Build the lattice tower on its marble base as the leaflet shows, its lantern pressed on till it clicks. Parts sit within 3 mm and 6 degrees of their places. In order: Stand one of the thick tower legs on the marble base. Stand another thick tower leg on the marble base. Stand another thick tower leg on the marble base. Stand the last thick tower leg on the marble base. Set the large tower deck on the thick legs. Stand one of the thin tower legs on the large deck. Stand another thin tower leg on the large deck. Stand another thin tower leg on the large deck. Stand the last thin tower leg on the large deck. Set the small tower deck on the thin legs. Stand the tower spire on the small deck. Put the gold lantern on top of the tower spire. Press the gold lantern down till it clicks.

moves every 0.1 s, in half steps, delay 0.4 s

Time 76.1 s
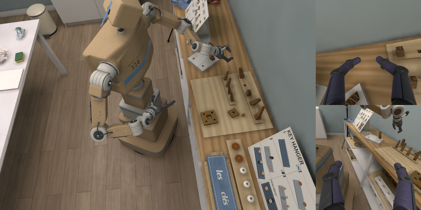C559 R477815444547533582588481457126t500426646i500574647e390787379 L595809525578557527514527405037t500527646i500473646e516775567

B526456499
B530449499
B532446499
B533443499
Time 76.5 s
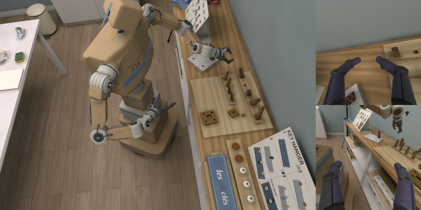C559 R478815437547533582588481456126t500426646i500574647e391787368 L596809517578557527514526405037t500527646i500473646e517775555

B534441499
B533443499
B531447499
B528453499
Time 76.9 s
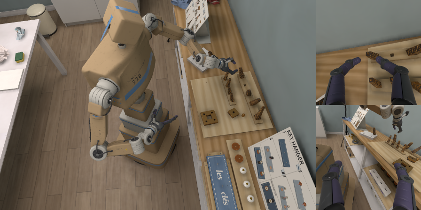C559 R481815411548533581588481456126t500426646i500574647e394787342 L599809492578557527514527405037t500527646i500473646e521775530

B523461500
B517470500
B511481500
B505491499
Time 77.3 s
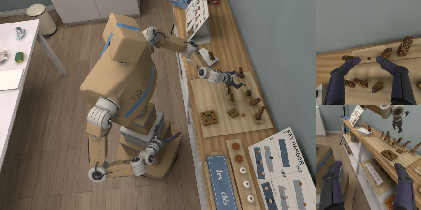C559 R484816384548533581588481456126t500426646i500574647e396787317 L602809464578557527513527405037t500527646i500473646e524775504

hold
hold
hold
hold
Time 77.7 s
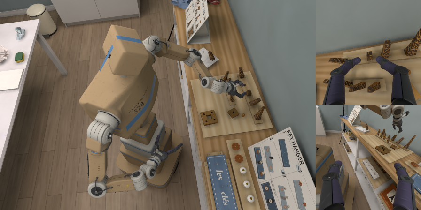C559 R485815371548533581588481456126t500426646i500574647e397787307 L603809451578556527513527405037t500527646i500473646e525775494

hold
hold
hold
L508522512
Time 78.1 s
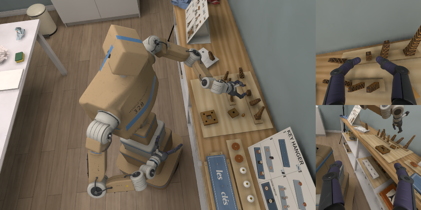C559 R485815372548533581588481456126t500426646i500574647e397787306 L603809451578557527513527405037t500527646i500473646e525775493

L522548521
L532562528
L538566528
L540560524
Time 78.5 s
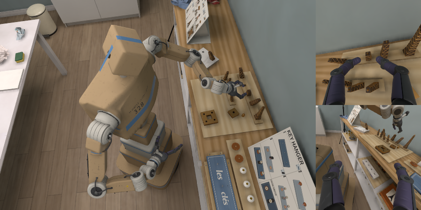C559 R485815371548533581588481456126t500426646i500574647e397787307 L604809451578556526513526404037t500527646i500473646e524776493

L537550521
L528536515
L519526512498500499500
L508510507
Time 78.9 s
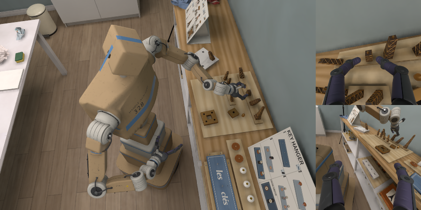C559 R485815372548533581588481456126t500426646i500574647e397787307 L611823457578557527514527405037t500527646i500473646e521782489

hold
hold
hold
L500498500t500494500i500504501
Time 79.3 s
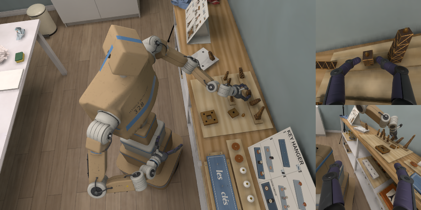C559 R485815372548533581588481456126t500426646i500574647e397787307 L617831460578557527514526405037t500527646i500473646e520782485

hold
Lt500494500i500505500
Lt500494500i500506500
Lt500494500i500506500
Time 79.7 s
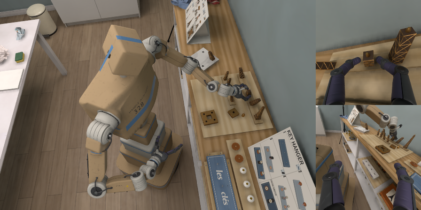C559 R485815372548533581588481456126t500426646i500574647e397787307 L617831460578557527514526404035t500526646i500474646e520782485

Lt500497500i500506500
Lt500498499i500502499
Lt500488495i500516493
Lt500478489i500529485
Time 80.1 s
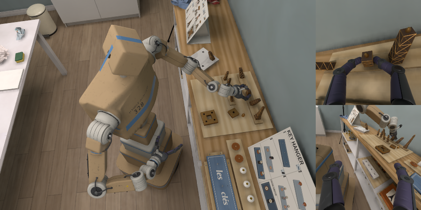C559 R485815371548533581588481456126t500426646i500574647e397787307 L617831460578557527514526404022t500518647i500480647e520782485

L497494501t500472486i500538479
L497484501
L497468501t500474487
L497450501e512486518
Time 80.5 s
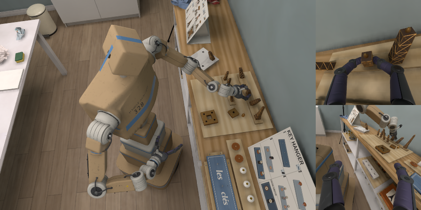C559 R485815372548533581588481456126t500426646i500574647e397787307 L617831460578557527514526404019t500517646i500482646e520782485

L499432502
L499414502
L495408507
L483426538501494498500
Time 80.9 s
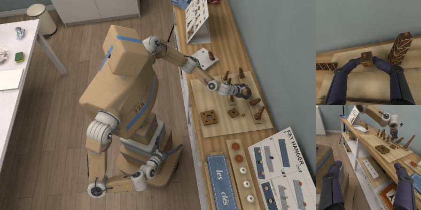C559 R485815372548533581588481456126t500426646i500574647e397787307 L617825460578557527514526404018t500516645i500482646e521781488

L468452571501488498500
L459480593500486500500
L455496603500484500500
L455504603500482500500
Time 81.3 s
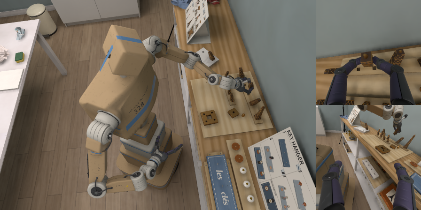C559 R485815371548533581588481456126t500426646i500574647e397787307 L616809463578556528515526405018t500516645i500482646e523777495

L455506603502482501500
L455506603502482501500
L453504604500482500500
L453504602500482500500
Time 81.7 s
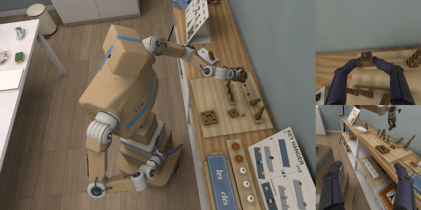C559 R485815372548533581588481456126t500426646i500574647e397787307 L607807483575556535525526407018t500516645i500482646e517777510

L455504603502484501500
L455504603502484501500
L454504600500482500500
L453504602500482500500
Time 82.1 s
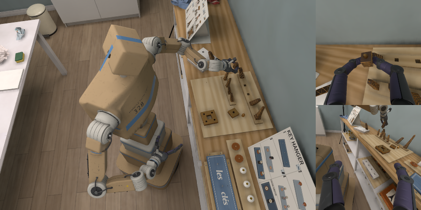C559 R485815372548533581588481456126t500426646i500574647e398787307 L597808505570557544536526410018t500516645i500482646e508776524

L456504601502482501500e440506528
L456504601503482499500e442508522
L456502601503484499500e442516510
L454504600500484500500e441526496
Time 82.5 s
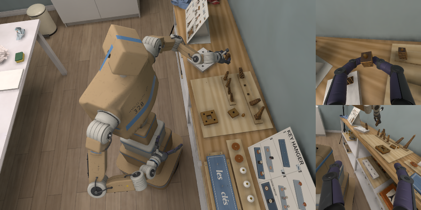C559 R485815372548533581588481456126t500426646i500574647e398787307 L587810526564557551546525415018t500516645i500482646e495778532

L454504600500482500500e446526489
L458502589503484499500
L464502574503488499500
L479500543502492501500
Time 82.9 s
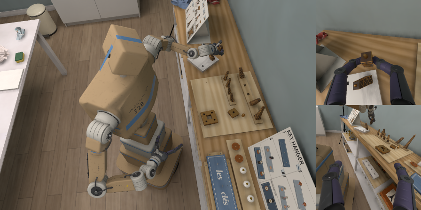C559 R485815372548533581588481456126t500426646i500574647e398787307 L578811548558557558555526421018t500516645i500482646e481783533

hold
L497496501
hold
B499499500
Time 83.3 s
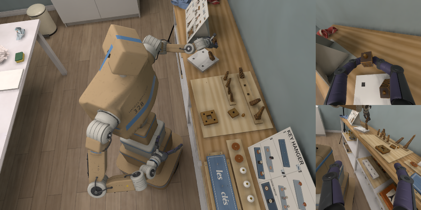C559 R485815372548533581588481456126t500426646i500574647e398787307 L571812563552557563562526426018t500516645i500482646e474787530

B493494500
B482485500
B471477500
B464472500
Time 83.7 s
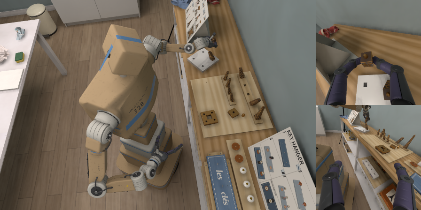C559 R485815372548533581588481456126t500426646i500574647e398787307 L571812563552557564562526426018t500516645i500482646e475786531

B464472499
B471478499
B481486500
hold
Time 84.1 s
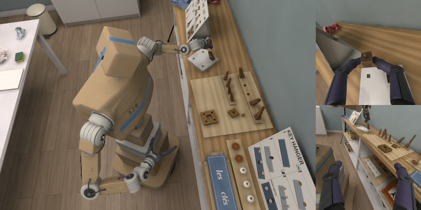C559 R471815368548533581588481456126t500426646i500574647e383786303 L557812559552557564562526426018t500516645i500482646e460786528

hold
hold
hold
hold
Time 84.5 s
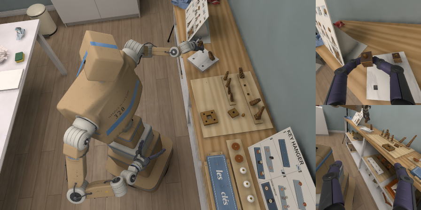C559 R461815365548533581588481456126t500426646i500574647e374787301 L547812557552556564562526426018t500516645i500482646e451786525

L503514503502500501500
L516536508501498503500
L523550513
L520552514
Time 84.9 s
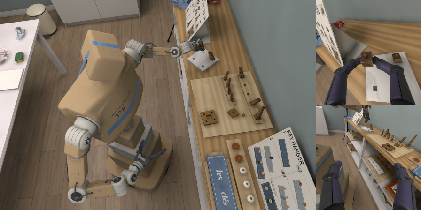C559 R462815366548533581588481456126t500426646i500574647e374787301 L548812557552557564562526426018t500516645i500482646e451786525

L515544512
L509532510
L505516504
L500502500
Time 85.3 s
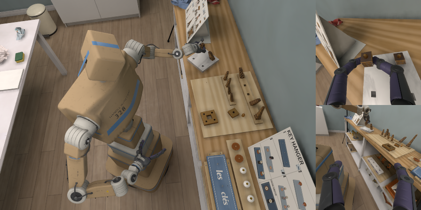C559 R462815366548533581588481456126t500426646i500574647e374787301 L552822560550557565563528427018t500516645i500482646e456788522

hold
hold
hold
hold
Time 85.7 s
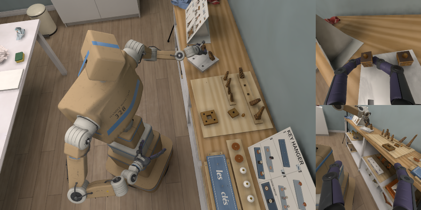C559 R462815366548533581588481456126t500426646i500574647e374787301 L554827561551557565562528427018t500516645i500482646e457790519

hold
L496496499
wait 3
L498498499
L499500497
L499502497502500501500
L498504499e502496505
L497504501500500500500e503496503
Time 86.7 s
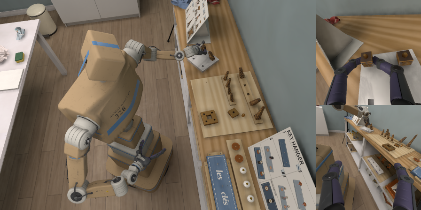C559 R462815366548533581588481456126t500426646i500574647e374787301 L554827561551557565562528427018t500516645i500482646e457790519

L498506499
L499506497
L496508499
L496508499
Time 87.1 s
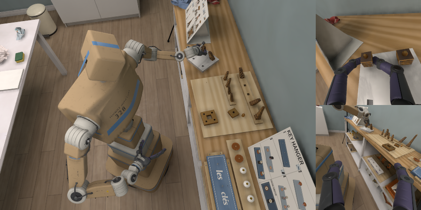C559 R462815366548533581588481456126t500426646i500574647e374787301 L554829561550557565562528427018t500516645i500482646e458789520

L498506499
L498504499
hold
hold
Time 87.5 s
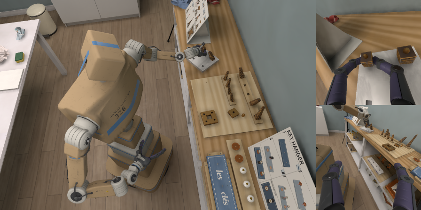C559 R462815366548533581588481456126t500426646i500574647e374787301 L554831561550557565562528427018t500516645i500482646e458790519

L498498499t500481491i500529486
L496496499t500493498i500511497
Lt500501500i500499500
Lt500503500i500497500
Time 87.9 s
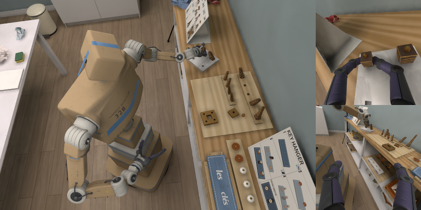C559 R462815366548533581588481456126t500426646i500574647e374787301 L554831561551557565562528427018t500516645i500482646e458790519

L498496499t500505500i500496500
L496492499t500510500i500492500
L489476485
L478454470i500496500
L468432455
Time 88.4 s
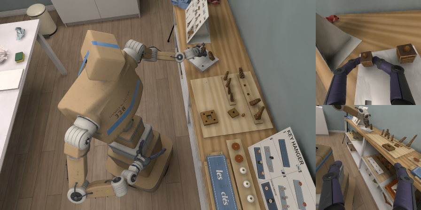C559 R462815366548533581588481456126t500426646i500574647e374787301 L554831561550557565562528427023t500519646i500479647e458790519

L465420452501498498500i500501500e494454554
L474428468497488497500
L487444495492478493500
L496462511487470489500
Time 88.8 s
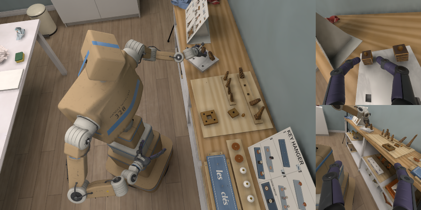C559 R462815366548533581588481456126t500426646i500574647e374787301 L551825556551557565562528427039t500528646i500472647e454788522

L498478516486466486500
L497484518486464486500
L497486518486466486500
L497484518486466486500
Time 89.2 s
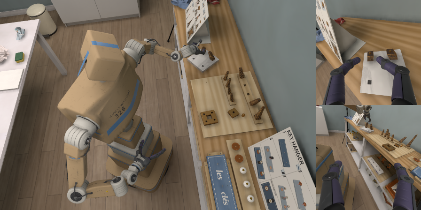C559 R462815366548533581588481456126t500426646i500574647e374787301 L547812551547557567570522432039t500528646i500473647e459779530

L498484516486466486500
L498484516486466486500
L497486518486466486500
L497486518486466486500
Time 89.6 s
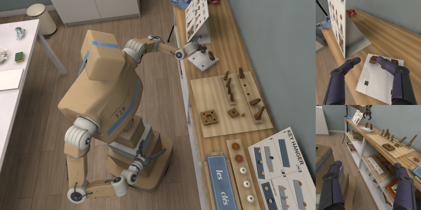C559 R462815366548533581588481456126t500426646i500574647e374787301 L546810556535560572587508451038t500528646i500473647e466776530

L497484518487466484500
L498484516486466486500
L495484517486466486500
L495486517486466486500
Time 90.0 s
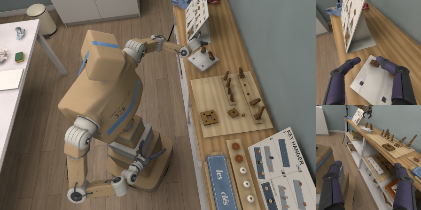C559 R462815366548533581588481456126t500426646i500574647e374787301 L546807559524564573596494474038t500528646i500473647e472774529

L497486518486468486500
L499486514488470487500
L496488511491476490500
L495492507494486493500
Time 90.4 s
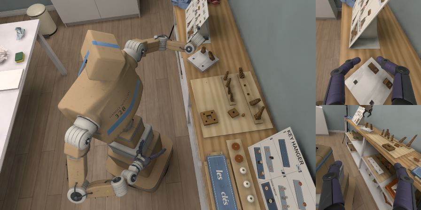C559 R462815366548533581588481456126t500426646i500574647e374787301 L545805563513570570598482499038t500528646i500473647e477772527

hold
hold
hold
B502499498
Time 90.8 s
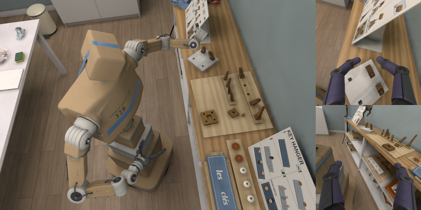C559 R462815366548533581588481456126t500426646i500574647e374787301 L545803566505575566595475521038t500528646i500473647e481771525

B509496491
B519493482
B528489474
B536485466
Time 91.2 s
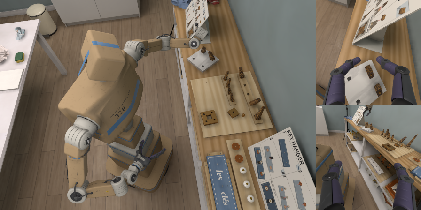C559 R462815366548533581588481456126t500426646i500574647e374787301 L545803566506575566594474522038t500528646i500473647e482771525

B541483461
B544482458
B546482456
B544483458
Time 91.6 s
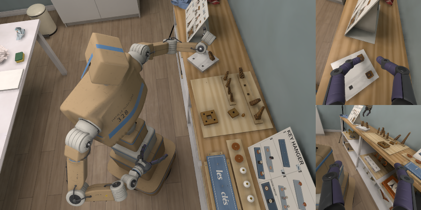C559 R466815353554533577584481449126t500426646i500574647e374787295 L564803547510575565596474515038t500528646i500473647e498771511

B539484463
B531487471
B523491478
B513495487
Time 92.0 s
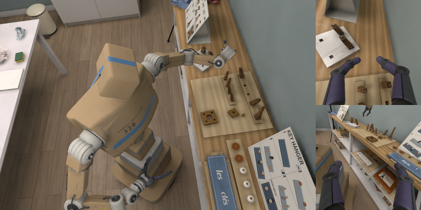C559 R472815332563533570577481439126t500426646i500574647e373787286 L593803512518575564597474503038t500528646i500473647e523771485

hold
hold
hold
hold
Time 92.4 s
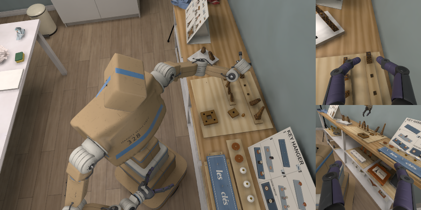C559 R474815320568533566573481434126t500426646i500574647e372787281 L607803492522575562597474496038t500528646i500473647e534771469

hold
hold
hold
L501524508
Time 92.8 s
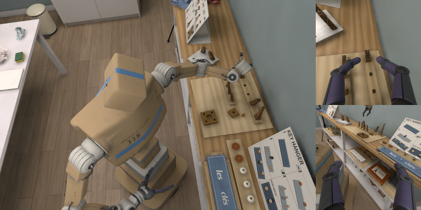C559 R474815320568533566573481434126t500426646i500574647e372787280 L607803492522575562597474496038t500528646i500473647e534771469

L506552517
L512570523
L513574526
L513570526
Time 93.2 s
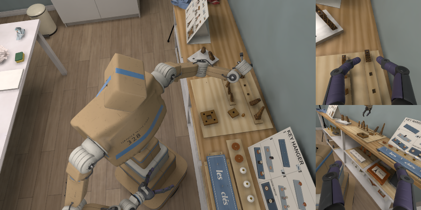C559 R474815320568533566573481434126t500426646i500574647e372787280 L607805493523575562597474496038t500528646i500473647e534772468

L513560524
L510544517
L507530511
L502516504
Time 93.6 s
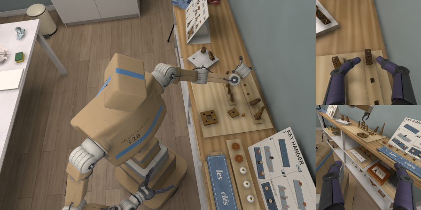C559 R474815320568533566573481434126t500426646i500574647e372787280 L610821498522575562597475497038t500528646i500473647e534780457

L498502502
hold
hold
L498496500t500495500i500505500
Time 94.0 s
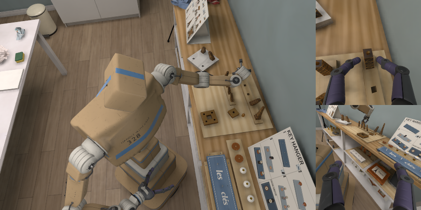C559 R474815320568533566573481434126t500426646i500574647e372787280 L612828501522575562597474496038t500528646i500473647e536780453

L500496502
Lt500495500i500505500
Lt500495500i500505500
Lt500495500i500505500
Lt500495500i500505500
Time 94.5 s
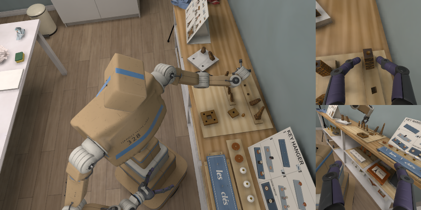C559 R474815320568533566573481434126t500426646i500574647e372787280 L612828501523575562597474496034t500526646i500475647e536780453

Lt500495500i500505500
Lt500496498i500507497
Lt500486494i500522490
L498494500t500477488i500534481
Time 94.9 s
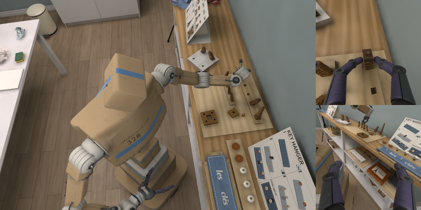C559 R474815320568533566573481434126t500426646i500574647e372787280 L613828501522575562597474496022t500520646i500481647e536780453

L498482500t500475487i500536479
L498466500i500536480
L496450500e500490522
L496432500t500477489
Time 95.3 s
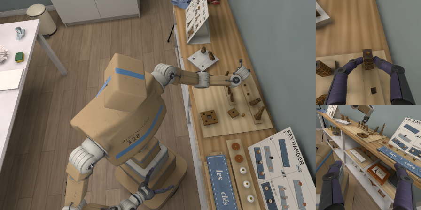C559 R474815320568533566573481434126t500426646i500574647e372787280 L613828501522575562597474496018t500518645i500483646e536780453

L496414500
L496406498500502500500
L498422482500514500500
L500446466500526500500
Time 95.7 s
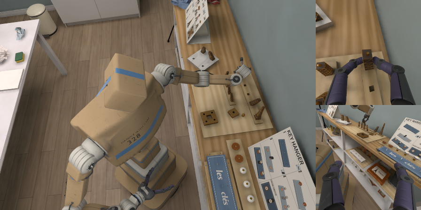C559 R474815320568533566573481434126t500426646i500574647e372787280 L613821501523575562597474496017t500516645i500483646e536778457

L499468456500536502500
L499484454500538502500
L501492454500538502500
L501492456500538500500
